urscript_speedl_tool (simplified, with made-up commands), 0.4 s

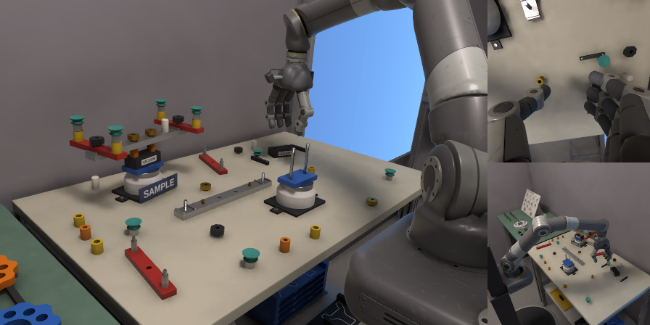R 150 293 1151, -1 100 0, -53 -1 85, 63, tips 0 -44 175, 30 42 178, 0 42 178, -30 42 178. Base. Camera 428, 2 34 94, 100 -6 0

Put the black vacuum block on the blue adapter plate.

speedl(in_tool([-0.101, 0.163, 0.085, -0.01, -0.01, 0.16]), a=5)
rq_move(148)
set_thumb([0.000, 0.000, 0.000])
set_index([0.000, 0.000, 0.000])
set_middle([0.000, 0.000, 0.000])
set_ring([0.000, 0.000, 0.000])
set_base([0.000, 0.000, 0.000])
